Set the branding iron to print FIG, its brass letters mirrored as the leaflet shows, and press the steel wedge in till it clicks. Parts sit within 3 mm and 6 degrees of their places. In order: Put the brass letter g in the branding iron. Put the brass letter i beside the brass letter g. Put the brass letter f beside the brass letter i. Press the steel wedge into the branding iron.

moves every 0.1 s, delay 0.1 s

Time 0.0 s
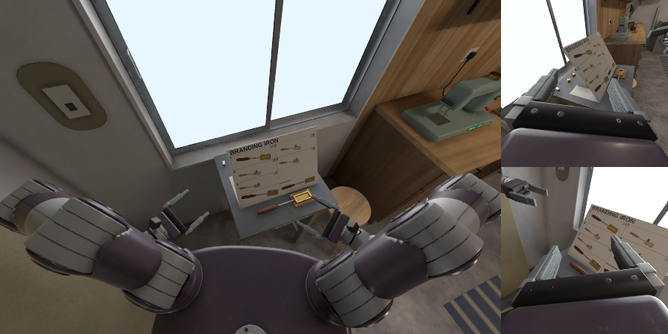C555 R547663319419507559552462577094e609592293 L456659324567507574569530435094e399589288

hold
L500499499 B500497495
B498488481
R502499499 B496477464
B494468450
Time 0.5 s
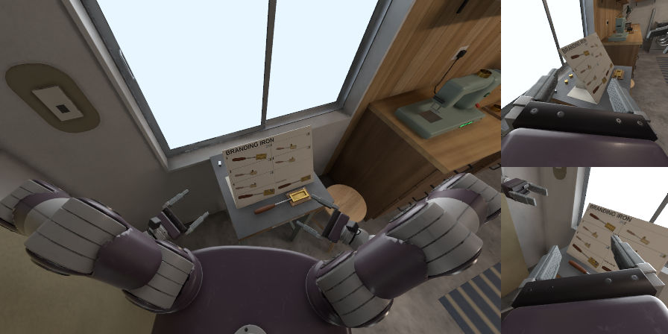C555 R548663319419508559552462577094e609592294 L457659324567506574569530435094e400589286

R506500498 B493463441
B492461438
B492463440
L497500499 B494468449
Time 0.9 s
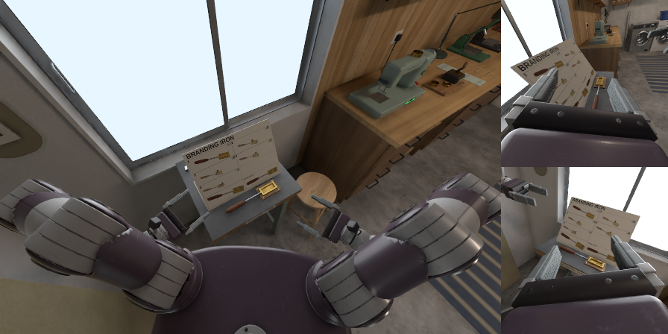C555 R546664319419507559552463577094e604592295 L455658324567507574569531435094e395589286

B496477463
B498488480
B501496490
B505499486
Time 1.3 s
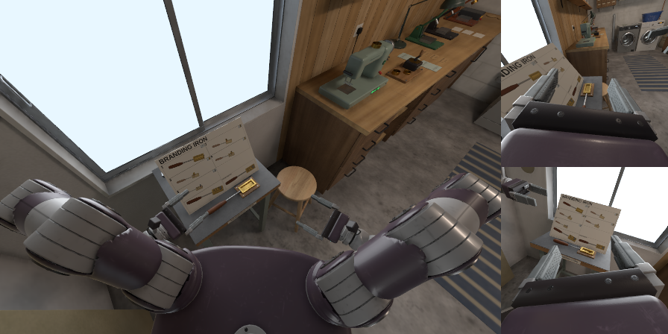C555 R546663319419507558552462577094e606592294 L455658325567507574569531435094e397589288

B510498474
B516496461
B520494449
B523493439
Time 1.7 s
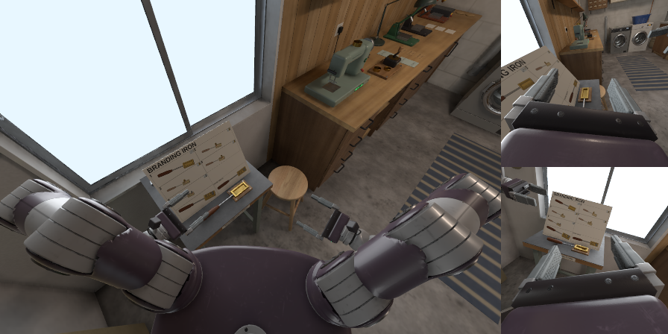C555 R547663320419507559552462576094e608592294 L456658325567506574569530435094e399589286

B526492432
B527491429
B528491427
B527491428
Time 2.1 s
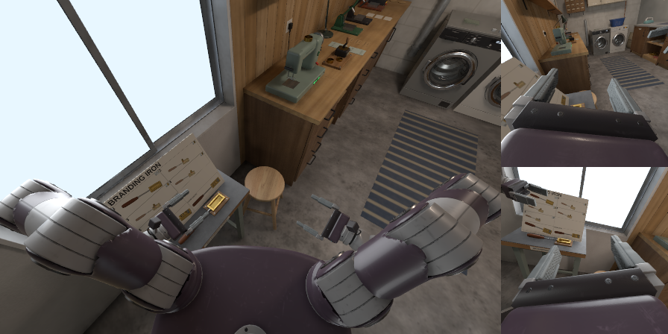C555 R547663319419507559552462577094e607592294 L456659324567507574569530435094e398589284

B526492431
B524493438
B520494447
B516495458
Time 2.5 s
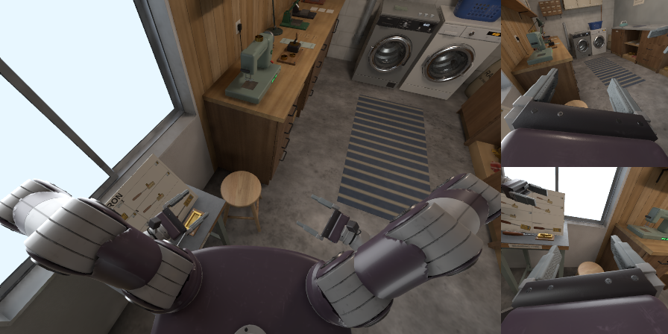C555 R547663319419507559552462577094e607592293 L456659324567507574569530435094e398589285

B511497471
B506498485
hold
hold
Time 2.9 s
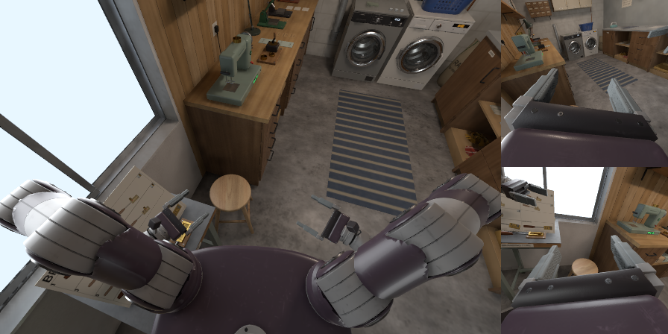C555 R547663319419507559552462577094e608592292 L456659324567507574569530435094e399589287

hold
hold
hold
hold
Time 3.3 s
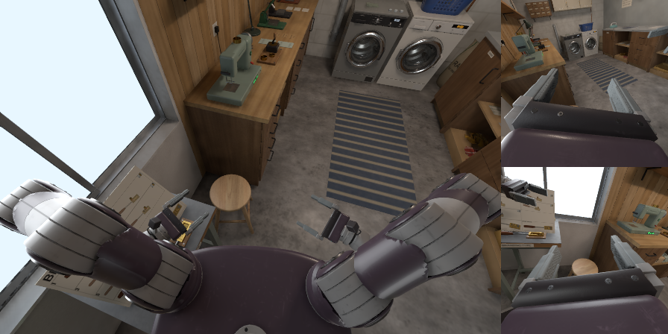C555 R547663319419507559552462577094e609592293 L456659324567507574569530435094e399589288

hold
hold
L496497506501500505460
L490495513503500511460
L483493521506500520463
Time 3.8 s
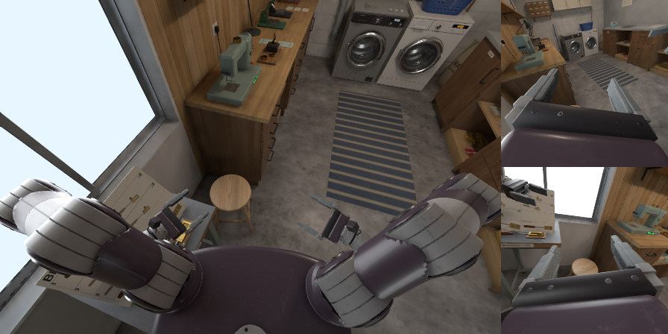C555 R547663319419507559552462577094e609592293 L455658326567508574568533435080e400587289

L476491526509500529500
L471488525512500535500
L468487522514500537500
L465486519515501536500
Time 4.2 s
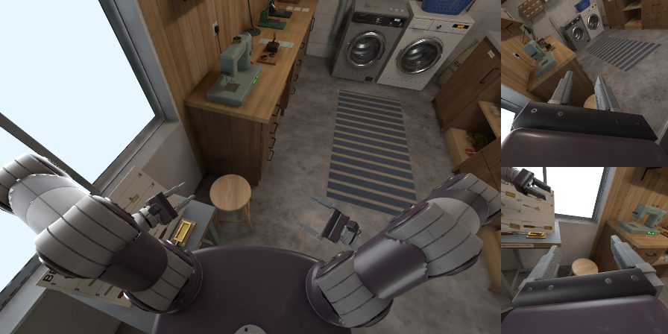C555 R547663319419507559552462577094e609592292 L445655336560524576548565441043e409572291

L464486516515501536500
L463486514514502537500
L464486513514503537500
L465486511513504537500
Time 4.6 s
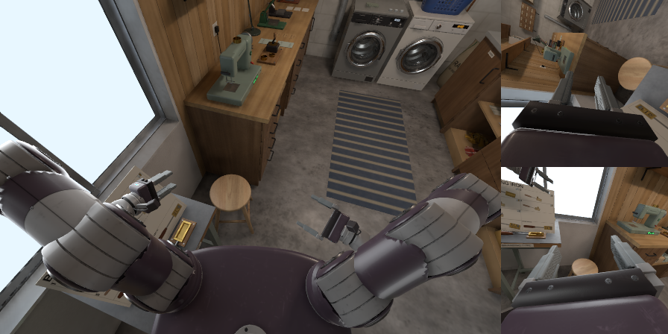C555 R547663319419507559552462577094e609592293 L430649344545536582501591459043e417561287

L465487510511505537500
L465488509510506538500
L466489508509507538500
L466490507507508538500
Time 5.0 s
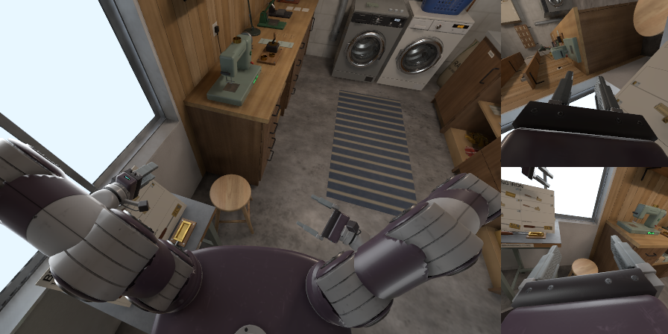C555 R547663319419507559552462577094e608592293 L415644349529542586447582478043e421557283

L466491506506509539500
L467492505504510539500
L468494505503510539500
L468496504502511538500
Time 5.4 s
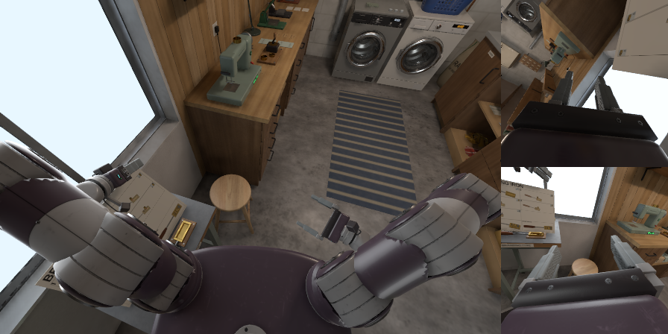C555 R547663319419507559552462577094e609592293 L400640352516546587408539496043e423556281

L467497503500512538500
L467499502498512538500
L469501502497512538500
L469504501495514538500
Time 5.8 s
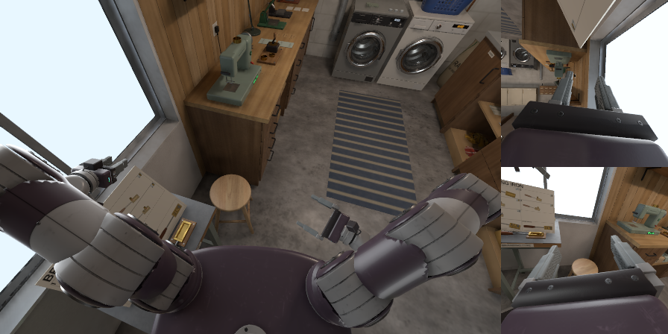C555 R547663319419507559552462577094e609592293 L386639354504551586403482515043e422557281

L469507499494514537500
L470510498493515536500
L471514498491516535500
L471518497489517534500
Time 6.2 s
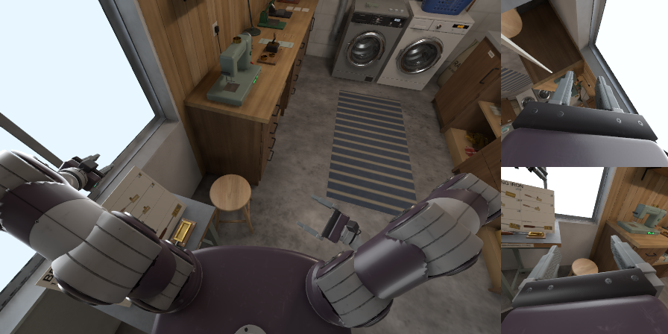C555 R547663319419507559552462577094e609592293 L372641354493556583434435538043e420561282

L473521495488518534500
L474524493487519533500
L476528492486520531500
L477531491485521529500
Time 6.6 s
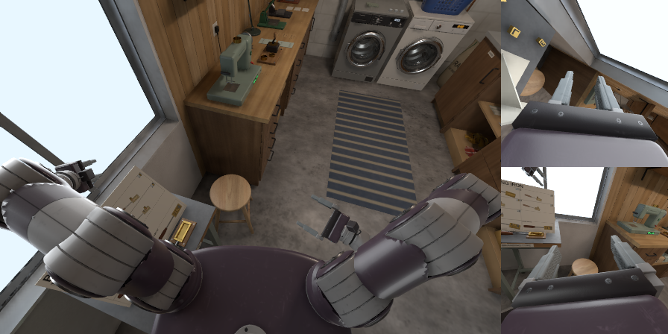C555 R547663319419507559552462577094e609592293 L360650353484563576487423562043e415569284

L478534490484521528500
L479538490483522526500
L480541489481523524500
L481545487481524522500
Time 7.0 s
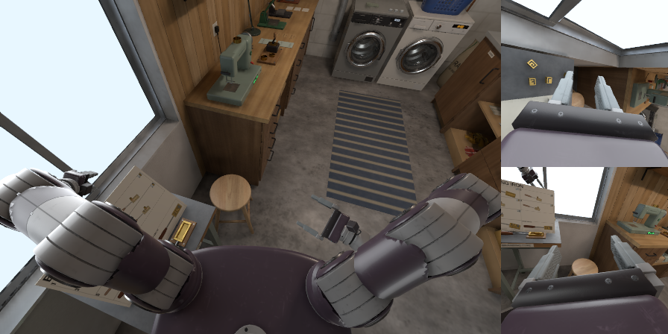C555 R547663319419507559552462577094e609592293 L349665350480572566540444573043e408579287

L483548486481524519500
L485552485480523516500
L488553485480521513500
L493549488483516509500
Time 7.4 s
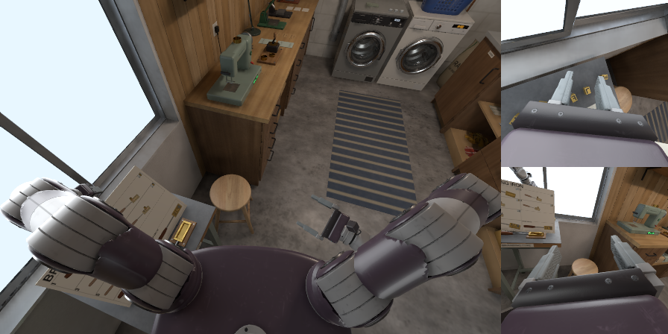C555 R547663319419507559552462577094e609592293 L341686344479583551577482561043e400592290

L497543490487511505500
L501531492492506502500
L503519495496502500500
L503509497
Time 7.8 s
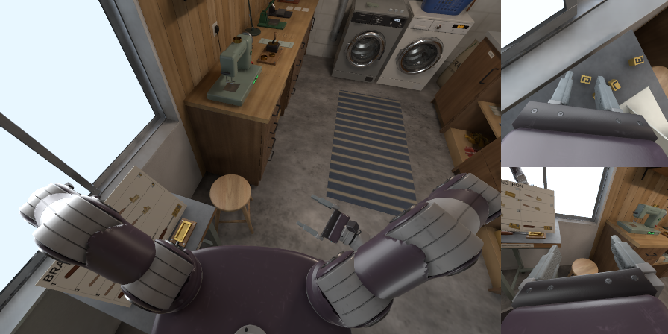C555 R547663319419507559552462577094e609592292 L339704340480590539588500547043e395604294

L502503499500500500500
hold
L501499499
hold
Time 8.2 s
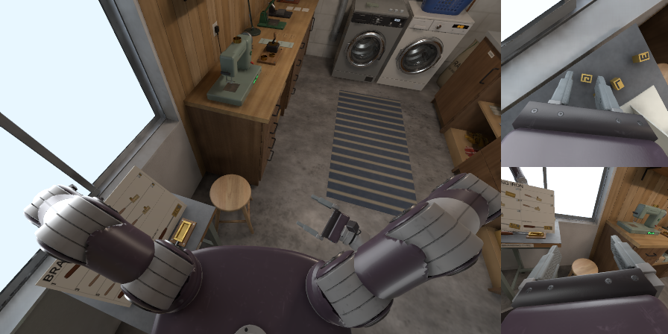C555 R547663319419507559552462577094e609592293 L339706340480591538589500546043e394605295

L501502501
L502505503
L503510504
L503514505
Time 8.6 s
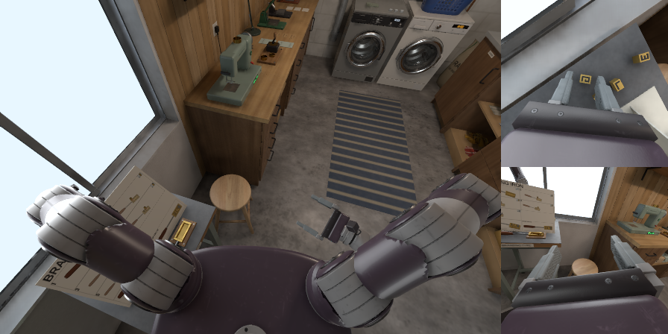C555 R547663319419507559552462577094e609592293 L340708341480591538589500546043e394606295

L502516503500501500500
L501515500
L500510499
L501506499
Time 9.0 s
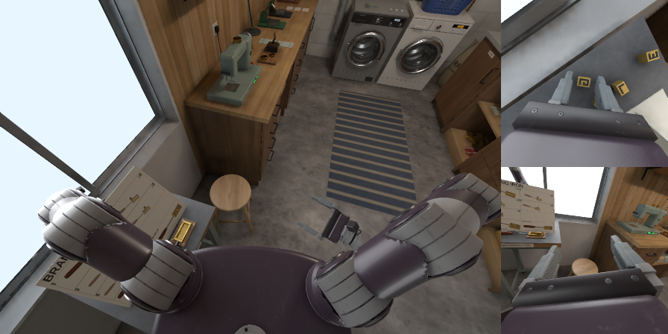C555 R547663319419507559552462577094e609592292 L340715342481591538589500545043e394613296

hold
hold
hold
L500499499500500500460
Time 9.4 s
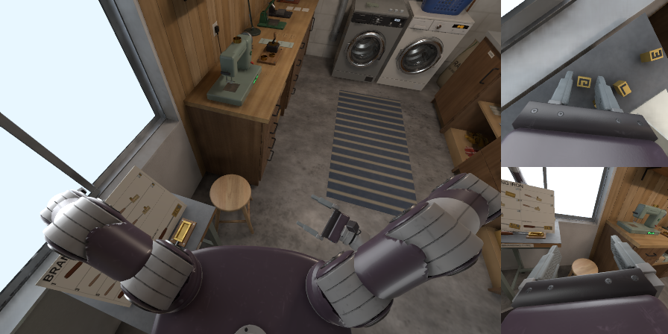C555 R547663319419507559552462577094e609592293 L340716342481591538589500546043e393614296

L500499499500500500460
L501499500500500500460
hold
hold
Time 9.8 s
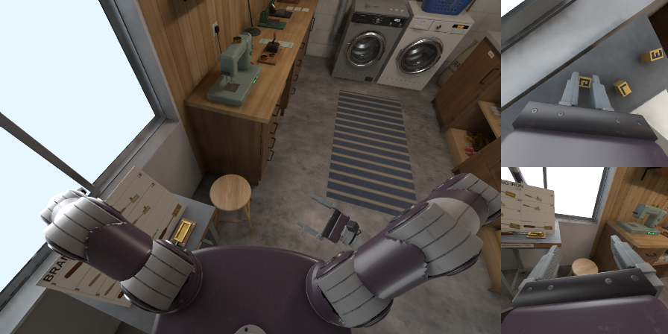C555 R547663319419507559552462577094e609592293 L340717342481591538589500546023e393614296

L500499499
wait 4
L501498499
hold
hold
hold
L501489499
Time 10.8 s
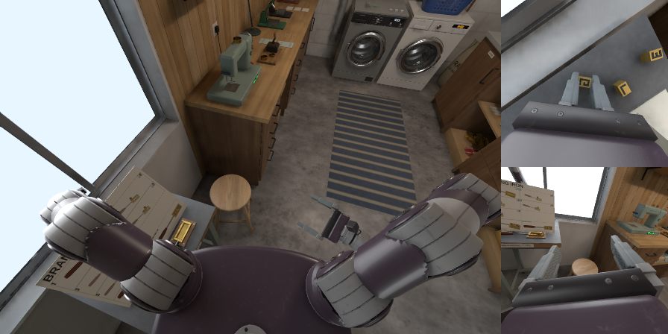C555 R547663319419507559552462577094e609592293 L340716342481591537589500546023e394614296

L500477499501499500500
L498460500504493500500
L496445502508486501500
L497440504512480499500
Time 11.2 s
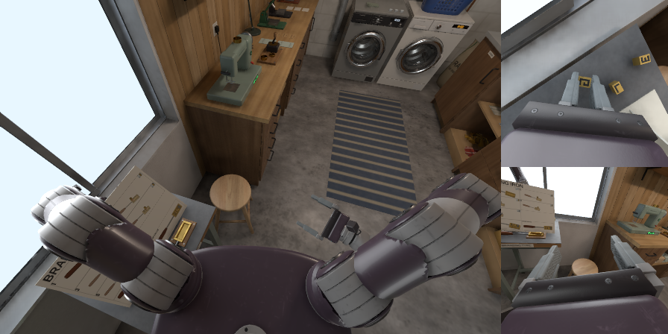C555 R547663319419507559552462577094e609592292 L340707342479589539587499550023e395606295

L500441505516474495500
L502445504518471492500
L506450504519470489500
L510455503520469486500
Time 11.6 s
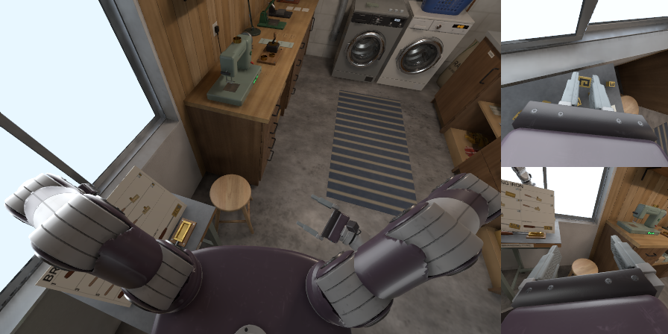C555 R547663319419507559552462577094e609592293 L339682344467581548562481576023e403588292

L513458502521469484500
L518462502521471483500
L522465501521472481500
L526468500521472479500
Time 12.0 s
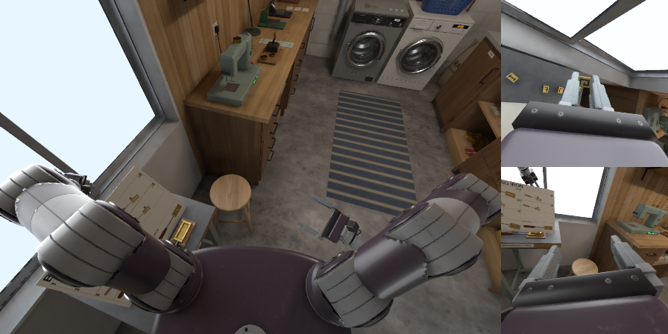C555 R547663319419507559552462577094e609592293 L345664346461574555516447583023e412575287

L529471500521473477500
L531474499520474476500
L533477499520475475500e523478490
L534481499519476473500
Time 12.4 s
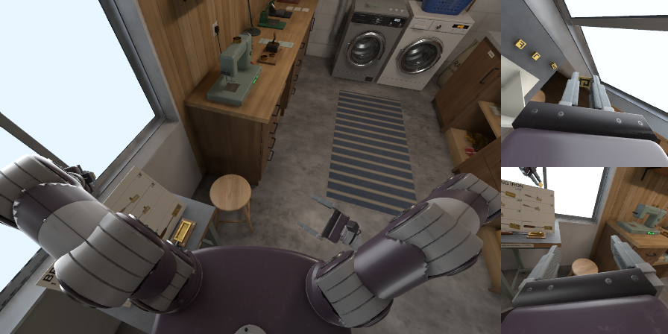C555 R547663319419507559552462577094e609592293 L357651345460569560463428559023e423564283

L535485498518476472500
L535488498517476471500
L535491498517476471500
L535495497516477470500
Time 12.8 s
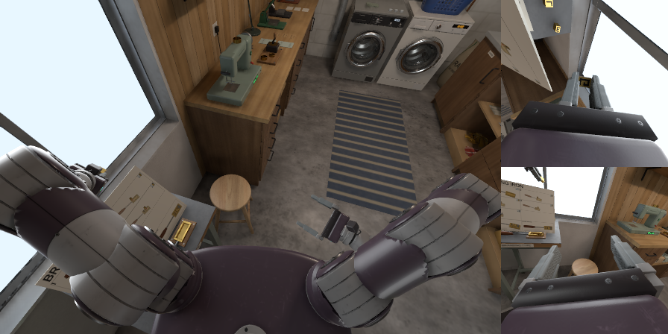C555 R547663319419507559552462577094e609592293 L372644345465568565420442517023e431555279

L535499496516477469500
L534503496515477469500
L533507496514477468500
L532512496512477468500
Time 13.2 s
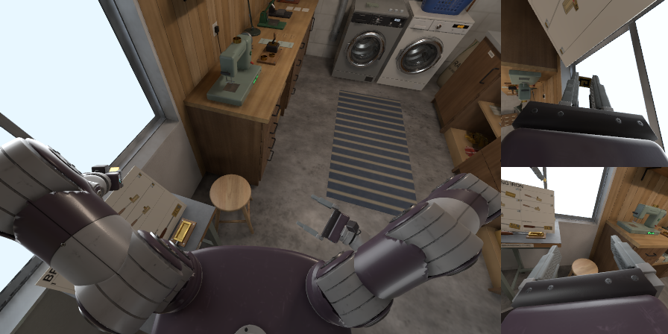C555 R547663319419507559552462577094e608592293 L387643343471567568404484475023e437550277

L530516496512477467500
L527520495511477467500
L525523494510477467500
L523526494509476467500
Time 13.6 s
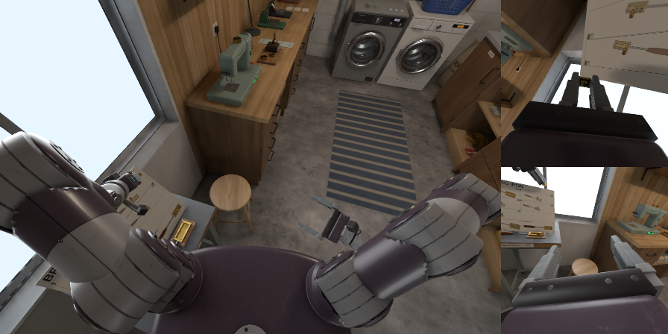C555 R547663319419507559552462577094e608592293 L400650341479567571424534445023e436550279

L522528493507476468500
L520530493506477468500
L518531492505476468500
L517533491504476469500
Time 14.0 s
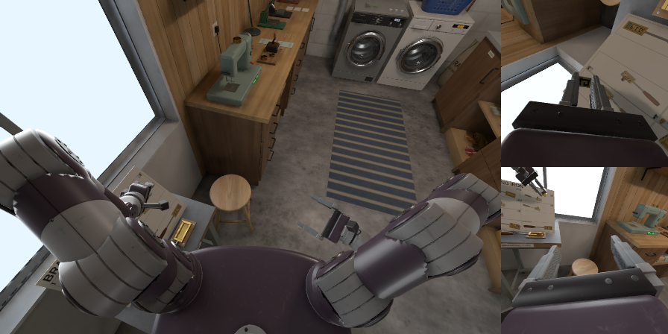C555 R547663319419507559552462577094e608592293 L410662338486568572474567431023e428556286

L516535490502476469500
L515536489501475469500
L514537487499475470500
L514538483496475470500
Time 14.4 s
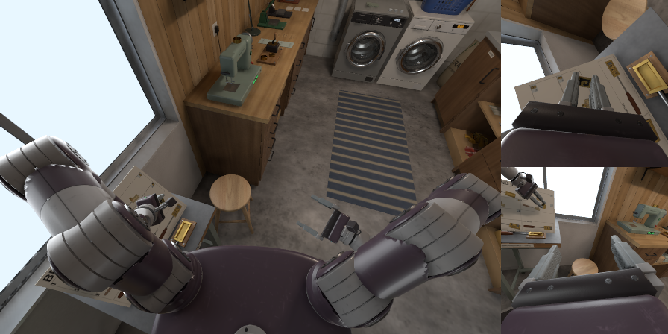C555 R547663319419507559552462577094e609592293 L417678334493571570534568435023e419568295

L513537480493475470500
L511536476489476472500
L510534471486477475500
L508527470484481479500
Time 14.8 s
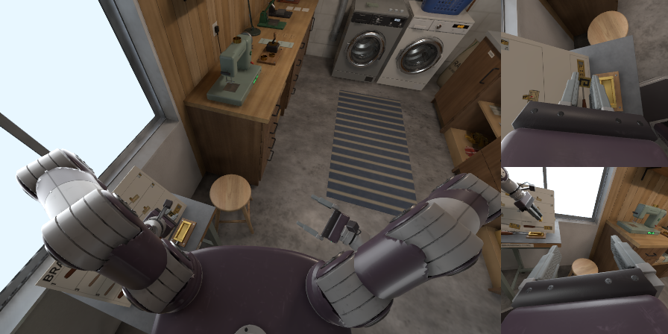C555 R547663319419507559552462577094e609592293 L423695326502580560580535452023e410582299

L505521471484486484500
L502514478488492490500
L501508485492496494500
hold
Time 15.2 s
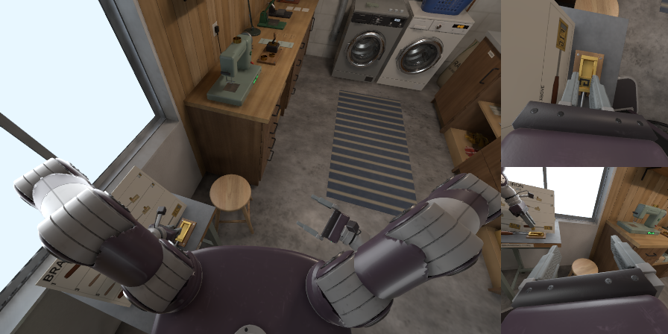C555 R547663319419507559552462577094e609592293 L425705314512589543595503468023e403587299

hold
L500499499
Le488503508
Le488503509
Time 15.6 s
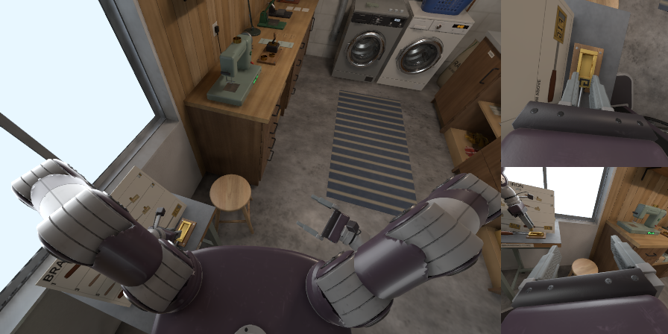C555 R547663319419507559552462577094e609592293 L425706312513591540595500469023e403587298

Le490502508
Le492503507
Le492503507
hold
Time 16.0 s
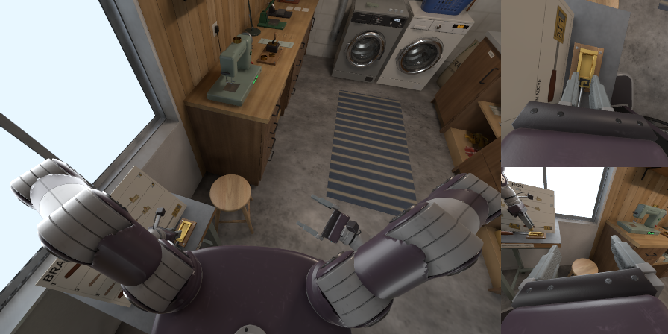C555 R547663319419507559552462577094e609592293 L425706313513591540595500469023e401587299

L501501500
L502503501500501500500
L502504501
L502505500
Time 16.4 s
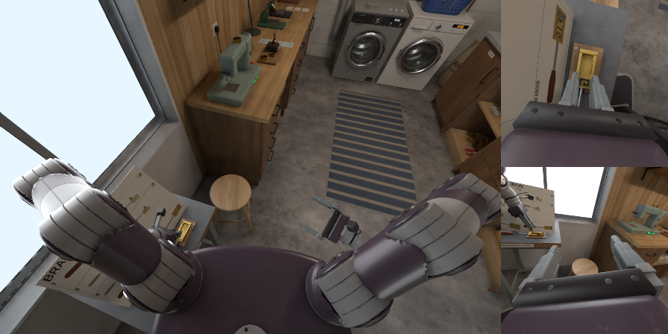C555 R547663319419507559552462577094e609592293 L426707313513591540595500468023e401588300

L501505500
L501504499
L501504499
L500505499
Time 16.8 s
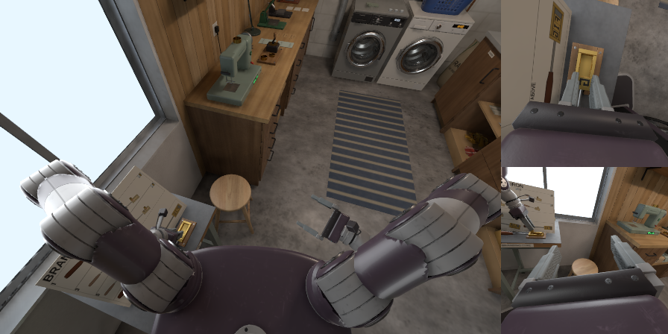C555 R547663319419507559552462577094e609592293 L426709313514591540595500468023e401591301

L499505500
L500505499
L500505499
L499504498
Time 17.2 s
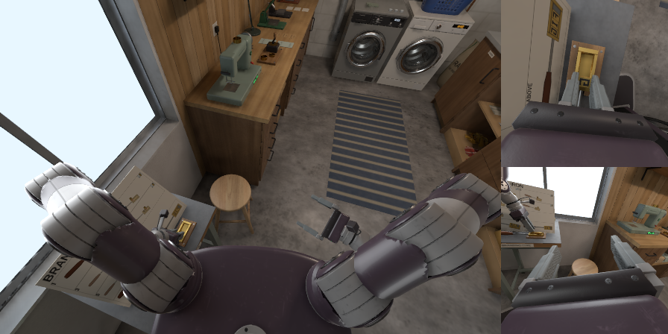C555 R547663319419507559552462577094e609592293 L426712313513591540595500468023e401594301

L499504498
L500504497
L500504498
L500504499
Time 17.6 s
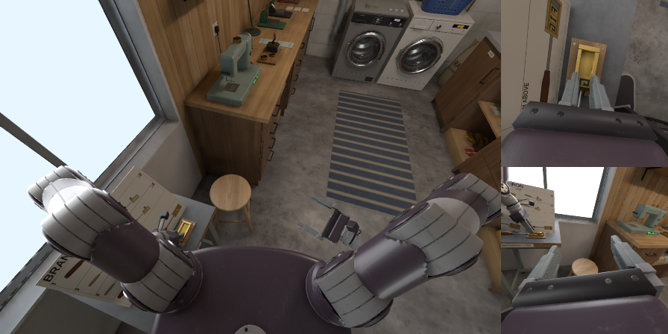C555 R547663319419507559552462577094e609592293 L426714313514590540595500468023e400596301

L500499500500500500500
L500499499499500500500
hold
hold
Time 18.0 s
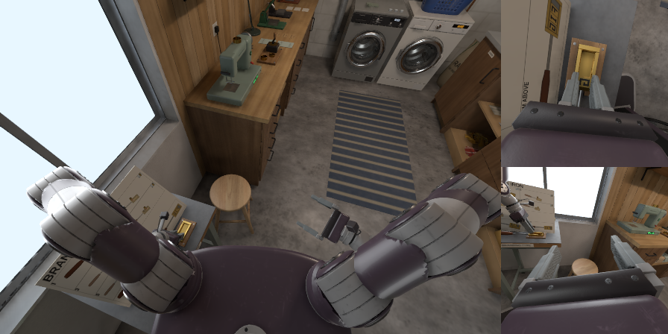C555 R547663319419507559552462577094e609592293 L426714312513590540595500468023e400596301

hold
hold
L500500499500500500511
hold
L500498500
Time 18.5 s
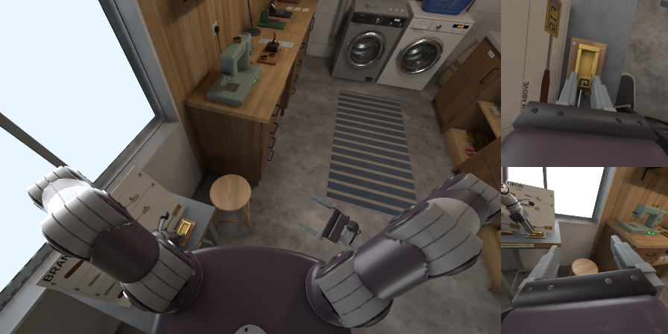C555 R547663319419507559552462577094e609592293 L426714312513591540595500468034e400596301

L500491500
L499483500
L494469506505496503500
L486455514511492506509
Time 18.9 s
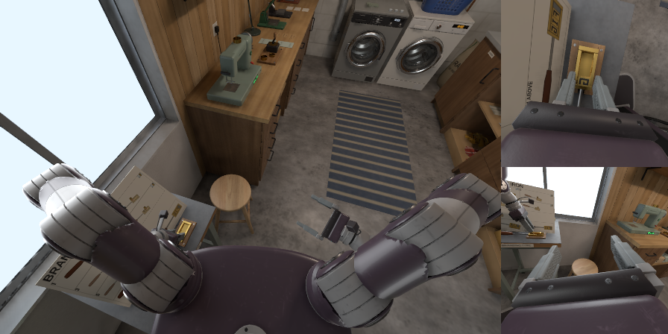C555 R547663319419507559552462577094e609592293 L426710313513591540595500468034e401592300

L478448520512490507500
L473447523512489508500
L470447524511489508500
L467447524510489508500
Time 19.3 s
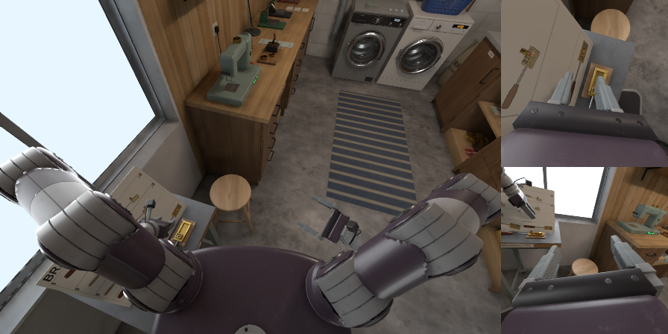C555 R547663319419507559552462577094e609592293 L417689321497583555597515483043e407573296

L465447521508489508500
L464447516507489509500
L461447510505489509500
L457449504503487509500
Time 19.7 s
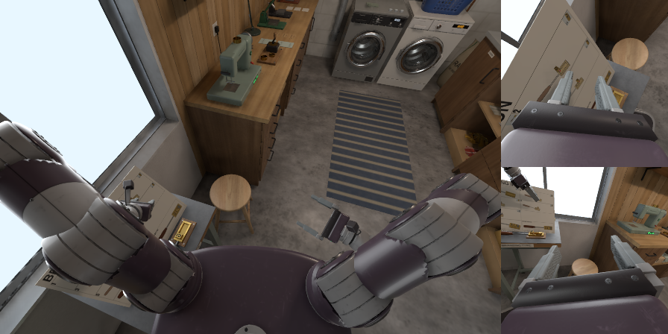C555 R547663319419507559552462577094e609592293 L402666329477575562596528502043e419554290

L451456500501485509500
L445464497500484508500
L440476496500483506500
L436489497500483505500
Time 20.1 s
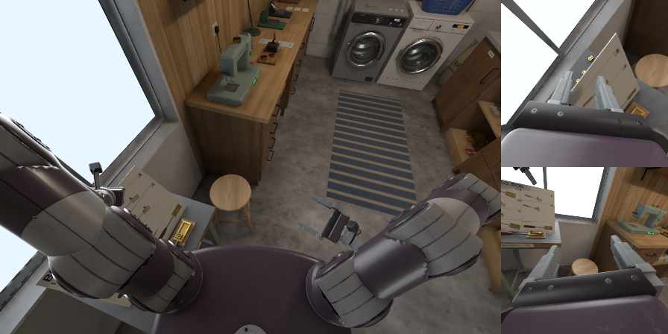C555 R547663319419507559552462577094e608592293 L381647330455569557589539522043e428544282

L435502497500483503500
L437513496500483500500
L443525494499484496500
L450535492498485492500
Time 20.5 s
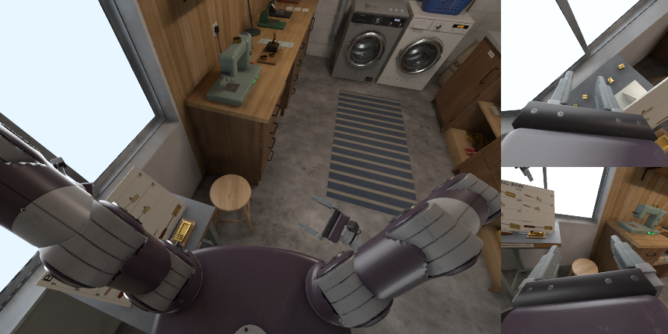C555 R547663319419507559552462577094e609592293 L354648329441568544580542543043e418549285

L462546488495488488500
L475554484492491484500
L488558482491493481500
L497560481490495480500
